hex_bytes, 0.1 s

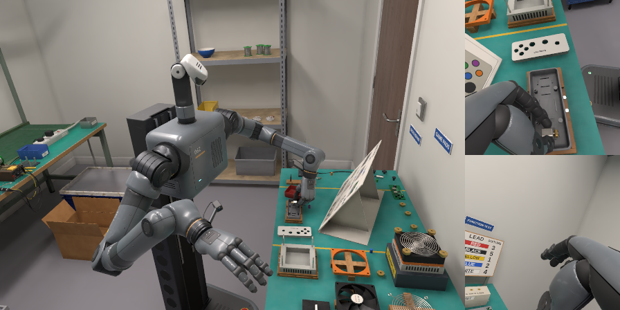R 0 550 539, 58 74 -35, 38 -62 -69, 96, tips 17 -13 122, 29 106 123, 6 107 125, -18 107 121. L 224 876 1276, -37 84 39, -12 -46 88, 3, tips 17 -32 123, 24 -58 125, 6 -44 67, -13 -41 59. Base. Camera 910, -3 44 90, 100 8 0

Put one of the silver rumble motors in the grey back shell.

800800800800800800000800800800800800800800800800800800800800800800800800800F587FE8167FF8007EA800800800800800800800800800800
